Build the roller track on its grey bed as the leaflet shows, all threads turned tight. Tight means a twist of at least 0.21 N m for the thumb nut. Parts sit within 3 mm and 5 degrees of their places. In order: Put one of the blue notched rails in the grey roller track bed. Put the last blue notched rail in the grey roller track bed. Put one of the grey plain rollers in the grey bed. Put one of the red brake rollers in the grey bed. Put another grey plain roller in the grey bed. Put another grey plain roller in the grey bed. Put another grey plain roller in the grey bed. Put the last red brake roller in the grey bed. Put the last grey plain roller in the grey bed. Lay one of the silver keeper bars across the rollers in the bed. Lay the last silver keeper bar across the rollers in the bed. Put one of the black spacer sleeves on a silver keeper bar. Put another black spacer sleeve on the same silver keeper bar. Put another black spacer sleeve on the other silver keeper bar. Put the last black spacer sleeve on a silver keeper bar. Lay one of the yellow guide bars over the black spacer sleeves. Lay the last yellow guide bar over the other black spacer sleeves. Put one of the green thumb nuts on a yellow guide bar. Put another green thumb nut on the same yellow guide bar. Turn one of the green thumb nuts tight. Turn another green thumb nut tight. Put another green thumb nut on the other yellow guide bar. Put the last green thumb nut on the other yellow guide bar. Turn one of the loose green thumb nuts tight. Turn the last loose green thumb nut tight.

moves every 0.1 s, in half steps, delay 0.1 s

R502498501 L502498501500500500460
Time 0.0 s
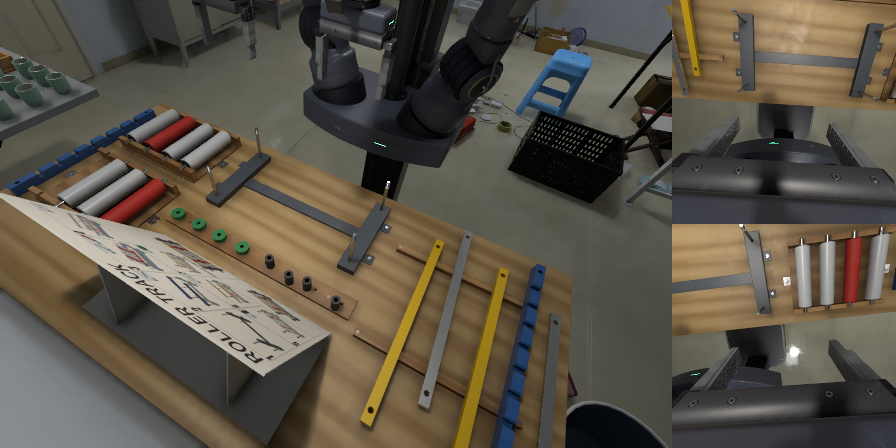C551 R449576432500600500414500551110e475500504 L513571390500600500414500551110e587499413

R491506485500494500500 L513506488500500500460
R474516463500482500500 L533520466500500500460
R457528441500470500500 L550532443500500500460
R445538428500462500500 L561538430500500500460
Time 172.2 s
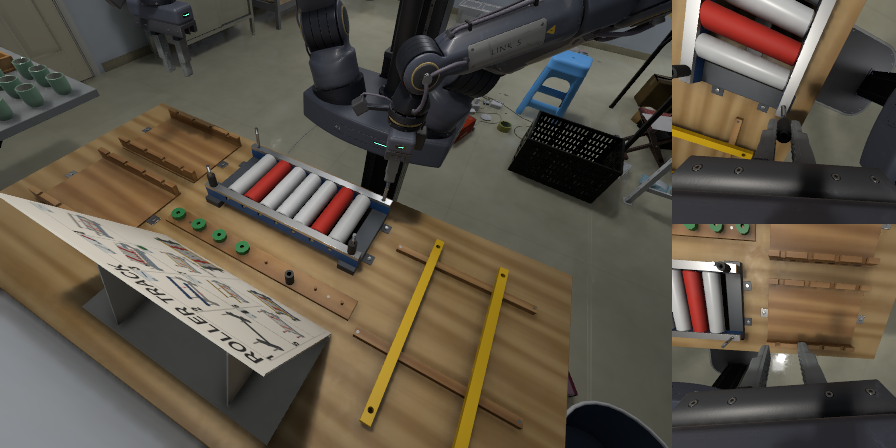C551 R421585426500600498407501537034e471500480 L538612377499600500520500598016e610522380

R472478547504520500500
R486488524503510499500
hold
hold
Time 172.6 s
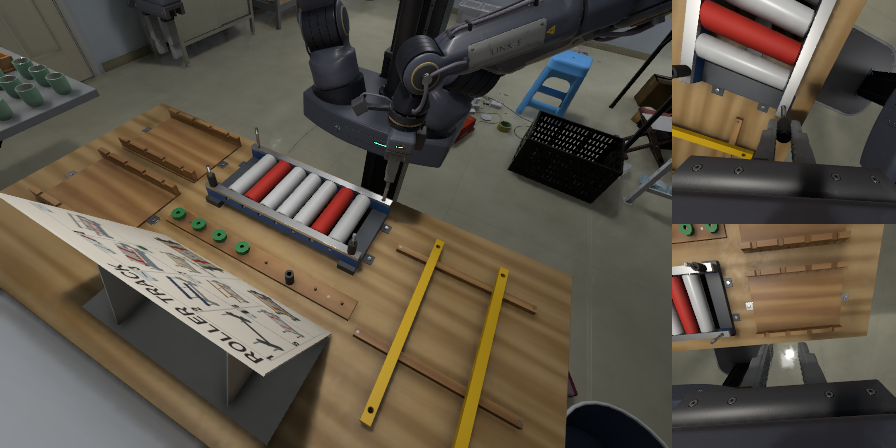C551 R415581434500600500413500549034e471500484 L538612377499600500520500598016e610522380

hold
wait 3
R503500499 L503500499
hold
hold
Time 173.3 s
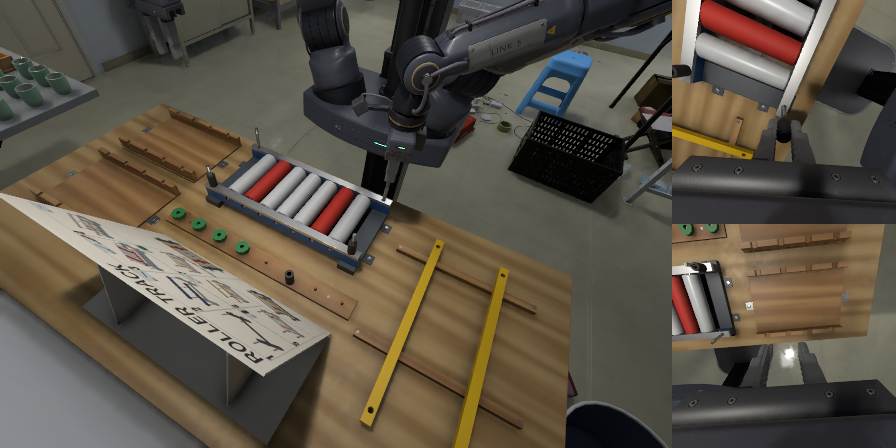C551 R416582433500600500413500548034e471500484 L538613377499600500520500598016e610522380

L501498503
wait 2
L501500503
L502504501
L502508501
L501510503
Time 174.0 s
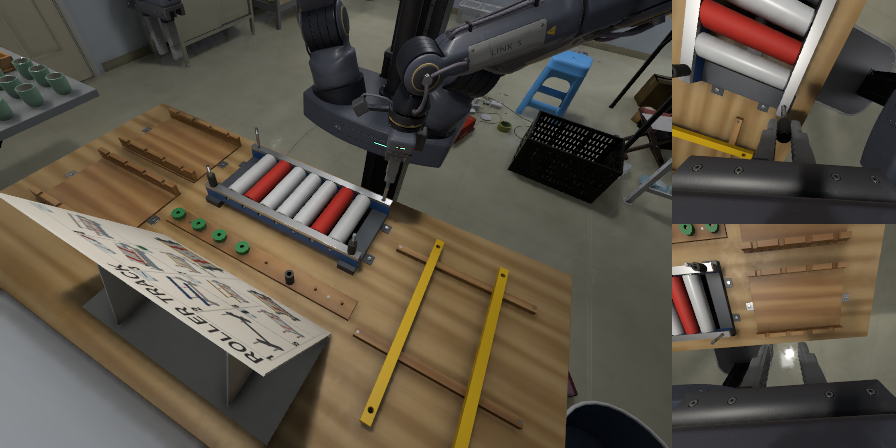C551 R416582433500600500413500548034e471500484 L538613377499600500520500598016e610522380

L501510503
L502510501499500502500
L502510501
L502510501
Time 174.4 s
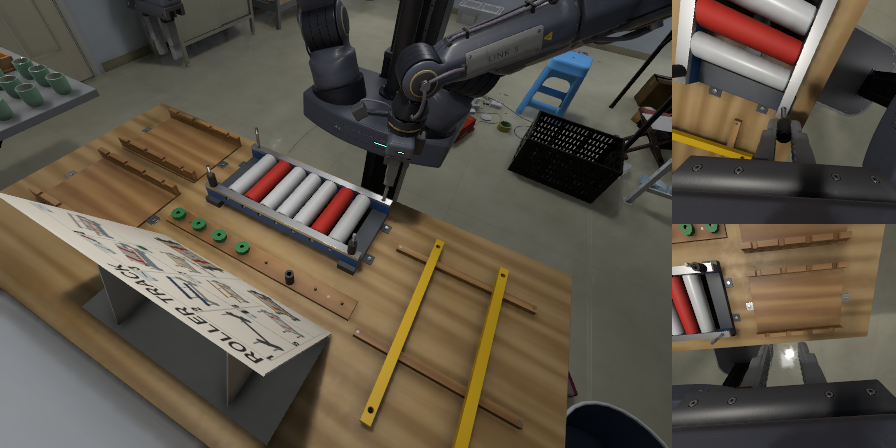C551 R416582433500600500413500548034e471500484 L538615377499600500521500598016e610523379

L501510503
L501510503
L501510503
L502508501
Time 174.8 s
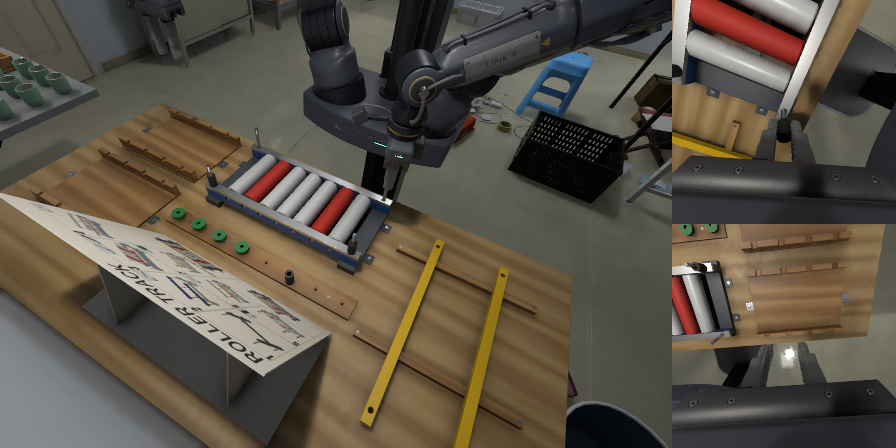C551 R416582433500600500413500548034e471500484 L538618377499600500520501598016e609524378

L502498501
hold
hold
hold
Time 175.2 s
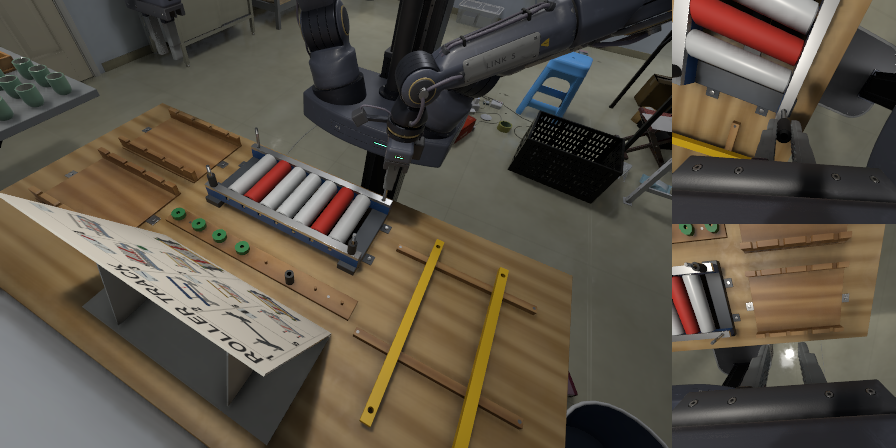C551 R416582433500600500413500548034e471500484 L538618377499600500520501598016e609524378

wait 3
L499498502
hold
L499502502
L500508500
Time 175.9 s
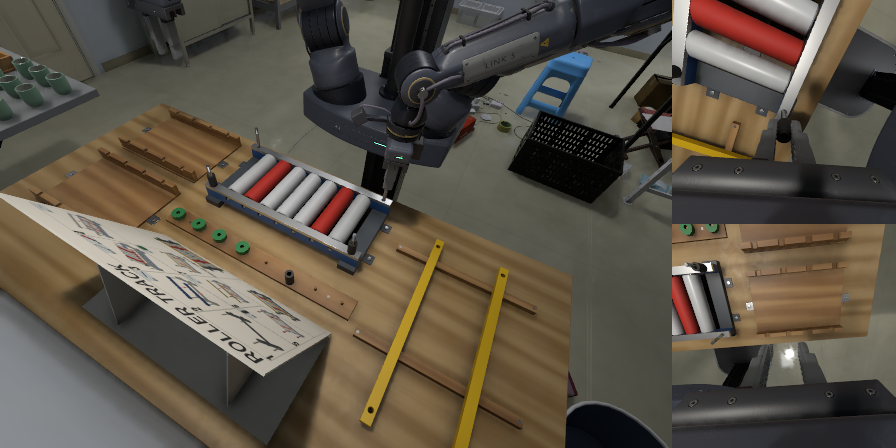C551 R416582433500600500413500548034e471500484 L538618377499600500520501598016e609524378

L500508500
L502498501
hold
L501500503
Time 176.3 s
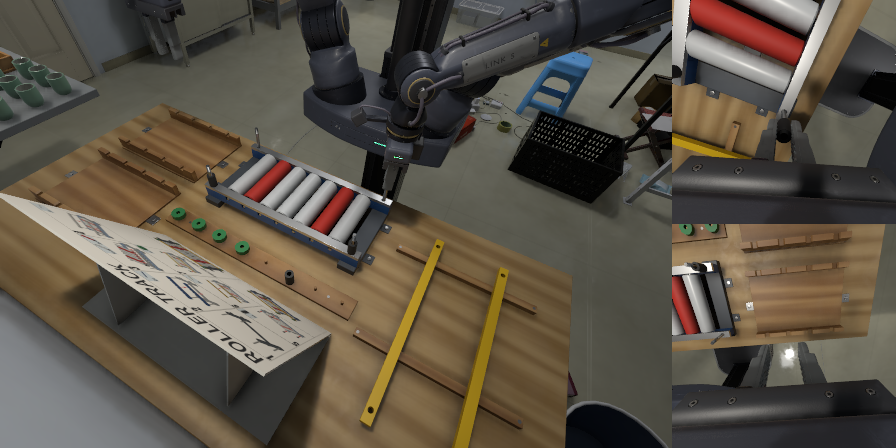C551 R416582433500600500413500548034e471500484 L538618377499600500520501598016e609524378

hold
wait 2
L500498500
L503496499
L503498499
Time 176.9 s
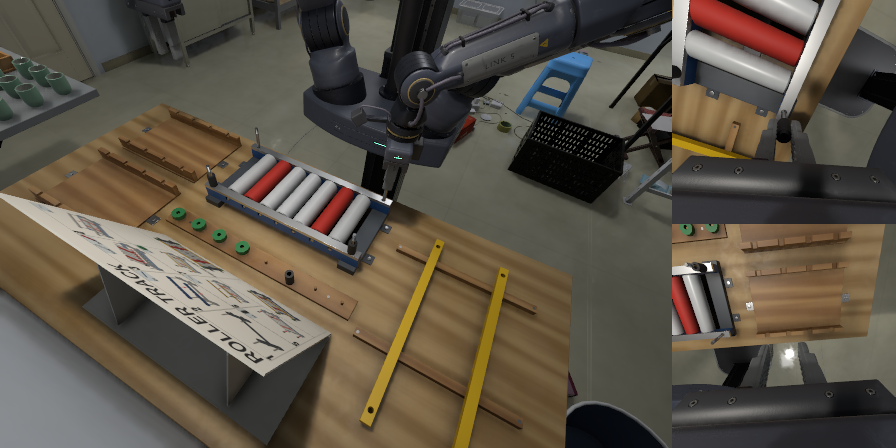C551 R416582433500600500413500548034e471500484 L538618377499600500520501598016e609524378

L502504501
L502508501
L502508501
L502498501
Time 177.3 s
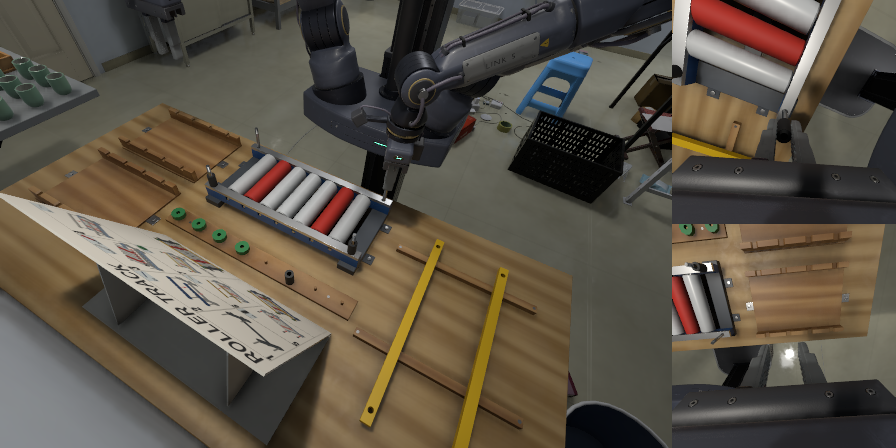C551 R416582433500600500413500548034e471500484 L538618376499600500521501598016e609524378

hold
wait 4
L501500503
hold
hold
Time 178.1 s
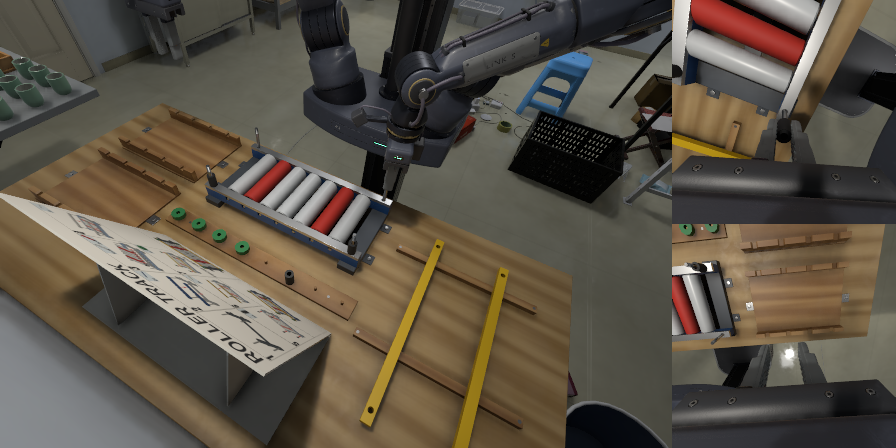C551 R416582433500600500413500548034e471500484 L538618377499600500520501598016e609524378

L501498503
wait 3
L501502503
hold
L502504501
L500504500
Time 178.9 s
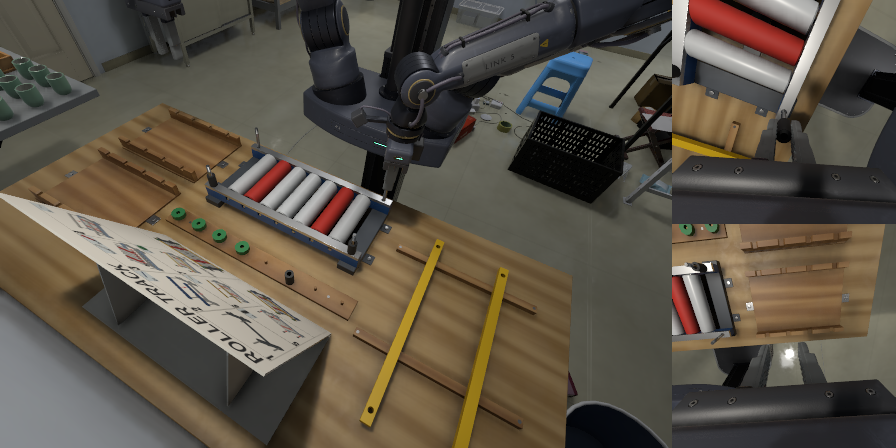C551 R416582433500600500413500548034e471500484 L538619377499600500520501598016e609524378

L499504502
L501502503
L502502501
L502502501
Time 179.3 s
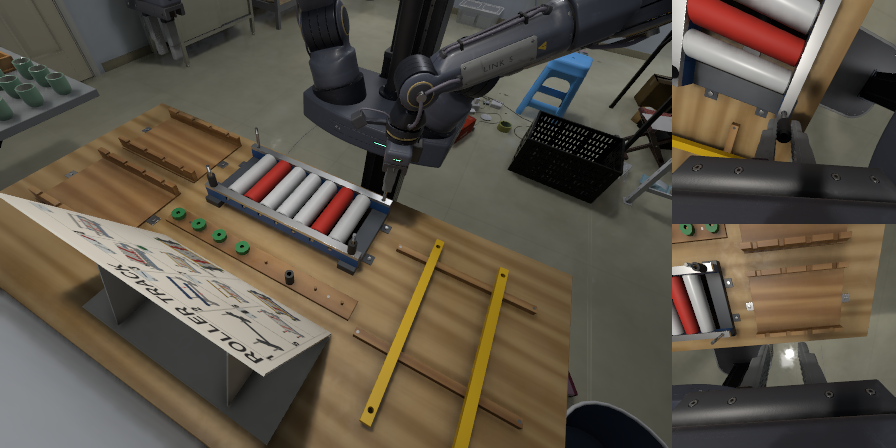C551 R416582433500600500413500548034e471500484 L538620377499600500520500598016e608525377

L500504500
L501504503
L501504503
hold
